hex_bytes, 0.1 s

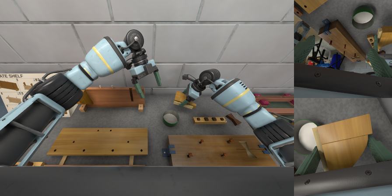R 227 466 424, -35 93 14, 35 -1 94, 91. L 19 312 347, 36 86 -36, 71 0 71, 110. Base. Head 0 47. Camera 1399, 0 73 68, 100 0 0

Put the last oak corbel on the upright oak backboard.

8937167BE7D8831889561803802826800800800007800800800800800
